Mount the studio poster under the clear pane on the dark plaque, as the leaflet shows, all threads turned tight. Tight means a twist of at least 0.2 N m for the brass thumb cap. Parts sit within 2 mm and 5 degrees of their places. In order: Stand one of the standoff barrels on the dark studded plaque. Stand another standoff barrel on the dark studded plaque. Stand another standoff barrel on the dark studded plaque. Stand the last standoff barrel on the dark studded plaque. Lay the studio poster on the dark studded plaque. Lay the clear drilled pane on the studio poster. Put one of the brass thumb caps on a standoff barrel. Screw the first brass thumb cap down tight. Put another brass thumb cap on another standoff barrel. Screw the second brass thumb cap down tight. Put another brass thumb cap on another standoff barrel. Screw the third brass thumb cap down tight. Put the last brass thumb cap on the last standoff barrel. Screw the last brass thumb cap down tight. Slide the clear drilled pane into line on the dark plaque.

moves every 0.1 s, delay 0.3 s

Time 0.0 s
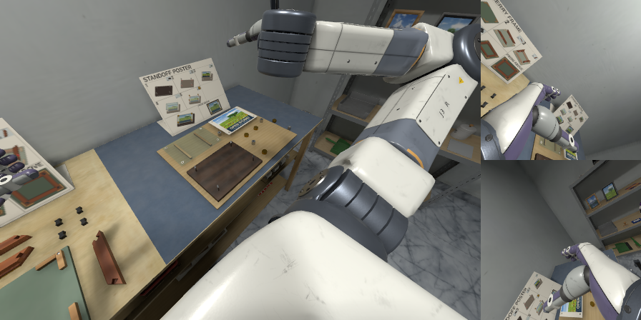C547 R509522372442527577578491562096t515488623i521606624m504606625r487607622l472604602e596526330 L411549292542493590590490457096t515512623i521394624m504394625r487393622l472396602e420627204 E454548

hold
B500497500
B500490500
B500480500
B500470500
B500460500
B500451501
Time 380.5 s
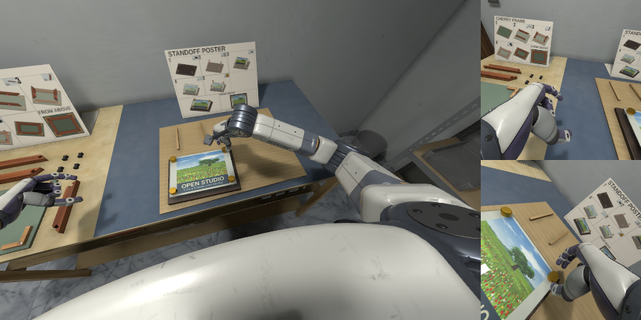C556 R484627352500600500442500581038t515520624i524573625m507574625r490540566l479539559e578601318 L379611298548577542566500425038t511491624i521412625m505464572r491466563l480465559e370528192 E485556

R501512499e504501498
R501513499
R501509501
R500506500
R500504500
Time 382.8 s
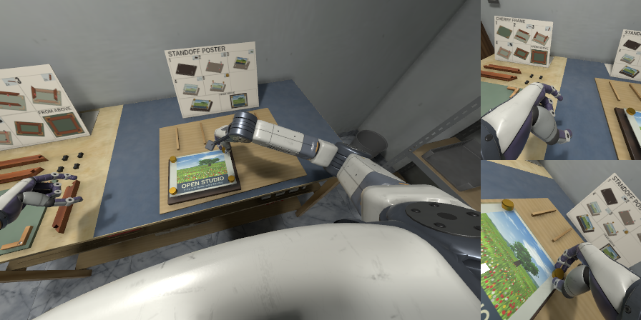C556 R485632352500600500442500581017t516531623i524563624m506563624r491540561l479540555e579602317 L379611299548577542566500425038t511491624i521412625m505464572r491466563l480465559e370528192 E485556

R499499501500509500500
R499499501500513500500
R499499501500515500500r500501499l500501499
R500499501500515500500
R500499501500516500500
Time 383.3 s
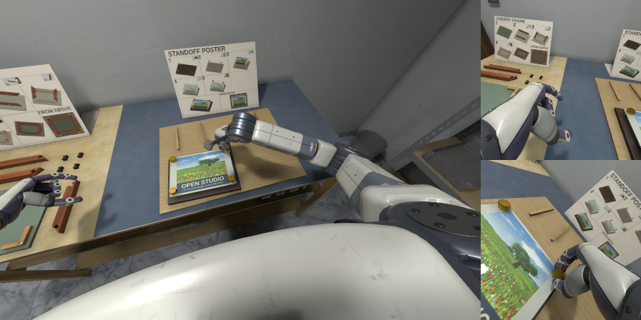C556 R485632352500600500446500584017t515531624i525562624m507563624r490540558l479540553e578603316 L379611298548577542566500425038t511491624i521412625m505464572r491466563l480465559e369528192 E485556

R500499501500513500500t506529488i497488496r500501499l500501499
hold
hold
Rt509529488m498485494r500502499
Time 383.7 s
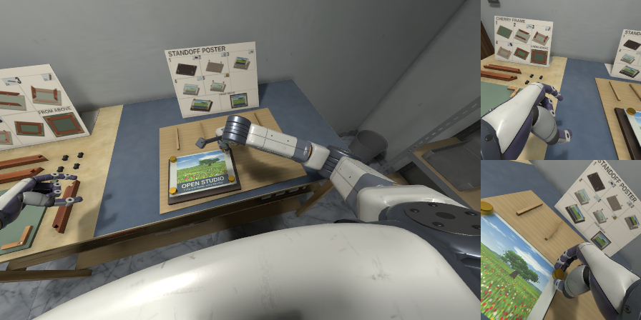C556 R485632352500600500464500593016t512531623i525561624m507563625r490541557l478541552e574605316 L379611298548577542566500425038t511491624i521412625m505464572r491466563l480465559e370528192 E485556

hold
hold
R501499501500505500500
R501499501500509500500t510529488
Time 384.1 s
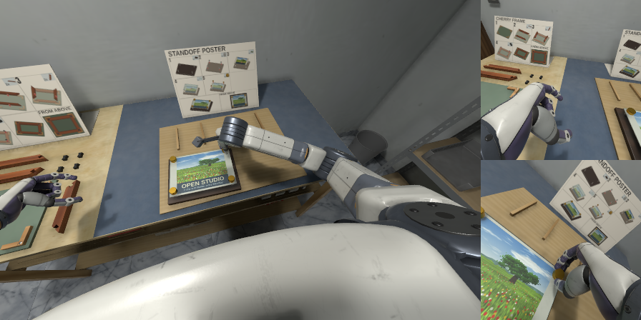C556 R484632352500600500470500595016t511531623i524561624m507563625r490542556l478542551e572606316 L379611298548577542566500425038t511491624i521412625m505464572r491466563l480465559e370528192 E485556

R501499501500511499500
R501499501500511499500
hold
R501499501500504500500t512529488
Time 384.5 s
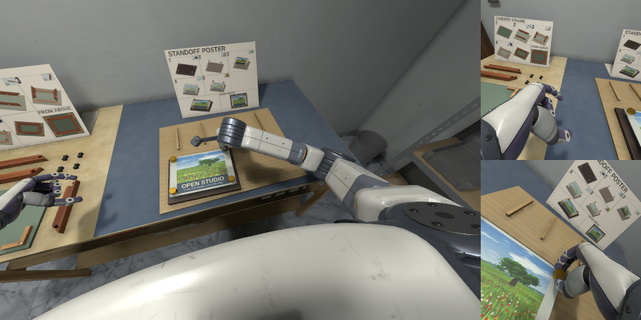C556 R484632352499600500476500597016t510531623i524561624m506563625r490543556l478542551e571607315 L379611298548577542566500425038t511491624i521412625m505464572r491466563l480465559e370528192 E485556

hold
Rt514530487i497488495
hold
hold
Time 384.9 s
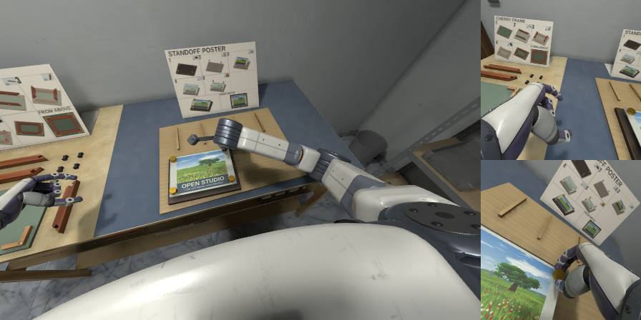C556 R484632352500600500484500599016t509531623i524560624m506563625r490543556l478542551e568608315 L380611298548577542566500425038t511491624i521412625m505464572r491466563l480465559e370528192 E485556

R501499501500494500500t508516495i499494498m500492497
R501499501500487500500t499500500i501500500m500499500
R502499501500484500500t500498500i500502500m500502500
R501498501500484500500t499496500i500504500m500505500
R501497501500489500500t501491500i500510500m500511500r500499502l500499501
R500495500t504490500i500512500m500508500r500496503l501497503e505494504
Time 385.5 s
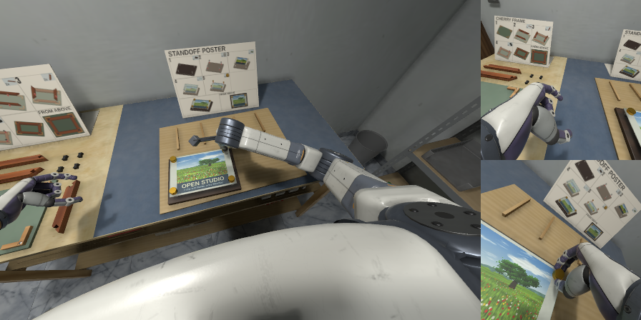C556 R484632352500600500476500597017t510530623i525561624m506563625r490543556l478542551e570607315 L380611298548577542566500425038t511491624i521412625m505464572r491466563l480465559e370528192 E485556

R500493499t505493501i499509501r500499505l500499504
R500492499t504498501i499503501r500499503l500499503
R500491500r499501505l500501504
R500491500r500499505l501499504
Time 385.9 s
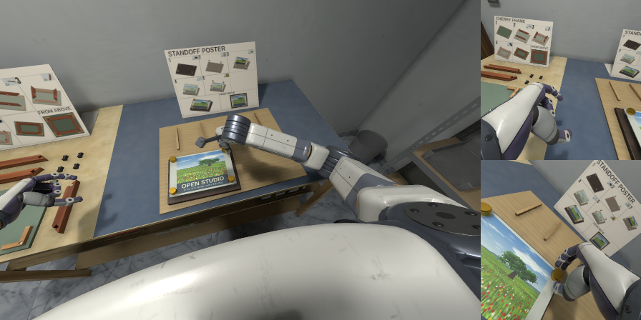C556 R485631352500600500461500592034t511522624i525570625m506572625r490542557l478541552e574605316 L379611298548577542566500425038t511491624i521412625m505464572r491466563l480465559e369528192 E485556

R500493500r500499505l501499504
R500496500
hold
hold
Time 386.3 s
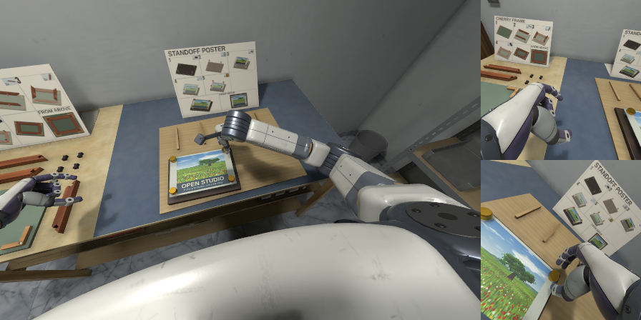C556 R485627352500600500461500592039t515520625i524573626m506573625r490541563l478540557e573603318 L379611298548577542566500425038t511491624i521412625m505464572r491466563l480465559e370528192 E485556

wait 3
R490499498500495500500
R479498495500490500500
R466496492500481500500
R459496490500474500500
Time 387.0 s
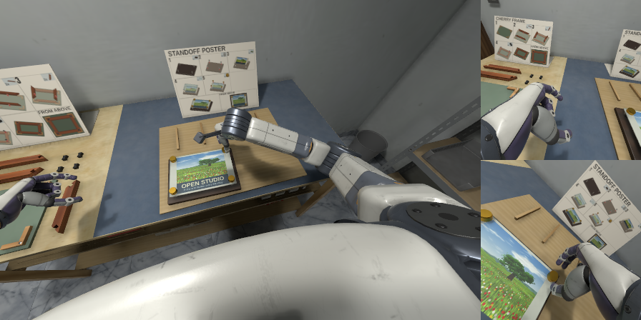C556 R485626352500600500461500592038t515520625i524573626m506573625r490540566l479539559e573603318 L379611298548577542566500425038t511491624i521412625m505464572r491466563l480465559e370528192 E485556

R457497490500468500500
R459498490500466500500
R459498490499465501500
R458499490499465501500
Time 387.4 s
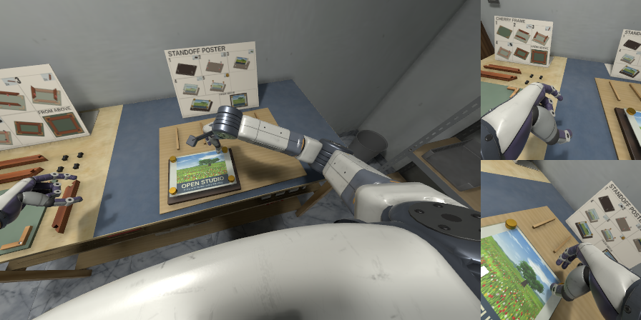C556 R473625349500600500441500581038t515520625i524573626m506573625r490540566l479539559e567602320 L379611298548577542566500425038t511491624i521412625m505464572r491466563l480465559e370528192 E485556

R456501490500465501500
R455503489500466501500
R456504489500473501500
R461503490500481501500
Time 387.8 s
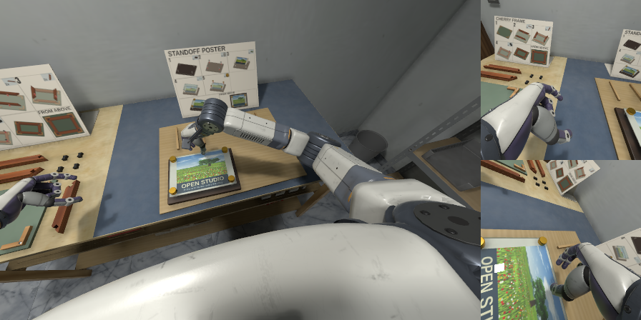C556 R457625345501600500411501546038t515520625i524573626m506573625r490540566l479539559e557598324 L379611298548577542566500425038t511491624i521412625m505464572r491466563l480465559e369528192 E485556

R471503493500490501500e474493500
R482502496
R490501498
R495501499
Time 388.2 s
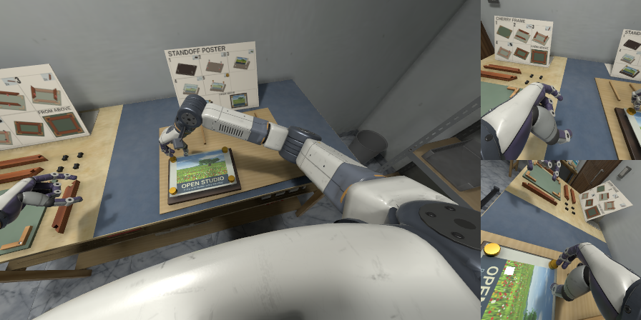C556 R440626341500600500400500509038t515520625i524573626m506573625r490540566l479539559e542594325 L379611298548577542566500425038t511491624i521412625m505464572r491466563l480465559e370528192 E485556

hold
hold
R500500499
hold
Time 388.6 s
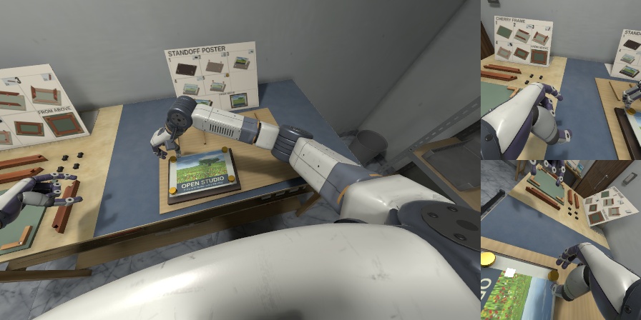C556 R434627340500600500400500506038t515520625i524573626m506573625r490540566l479539559e537593325 L379611298548577542566500425038t511491624i521412625m505464572r491466563l480465559e370528192 E485556

R500500500
hold
hold
hold
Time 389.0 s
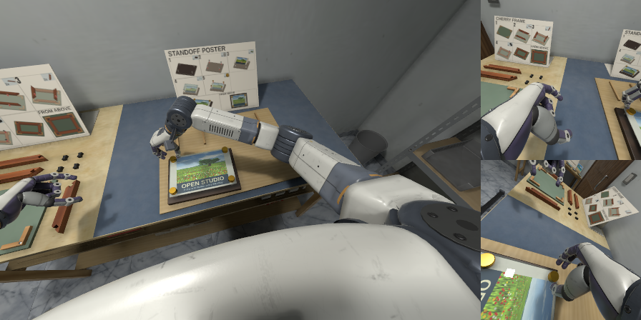C556 R434627340500600500400500506038t515520625i524573626m506573625r490540566l479539559e537593325 L379611298548577542566500425038t511491624i521412625m505464572r491466563l480465559e370528192 E485556

R500502500500494500500
R500504501500488500500
R500505501500481500500
R500506501500477500500
R500506501500476500500
R500506500500479500500
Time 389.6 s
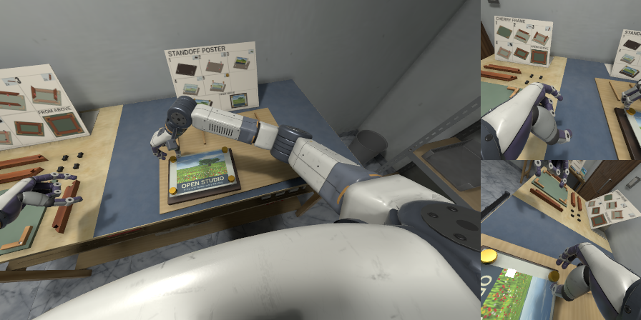C556 R434627340500600500400500498038t515520625i524573626m506573625r490540566l479539559e537593325 L379611298548577542566500425038t511491624i521412625m505464572r491466563l480465559e370528192 E485556

R500505500500485500500
R500506500500491500500
R500505500500496500500
R501504500
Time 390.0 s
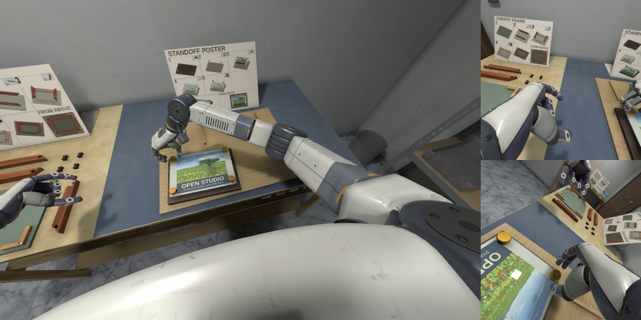C556 R434630340500600500405500468038t515520625i524573626m506573625r490540566l479539559e532591325 L379611298548577542566500425038t511491624i521412625m505464572r491466563l480465559e370528192 E485556

hold
hold
hold
hold
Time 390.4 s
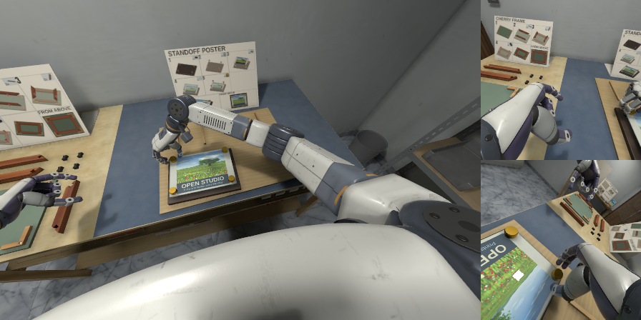C556 R434632340500600500408500461038t515520625i524573626m506573625r490540566l479539559e531591325 L379611298548577542566500425038t511491624i521412625m505464572r491466563l480465559e370528192 E485556

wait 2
Rt500513500i500488500m500489500
R499500499
Rt500513500i500488500m500488500
Rt500502499m500495500
Rt501508498i499496499m500498499
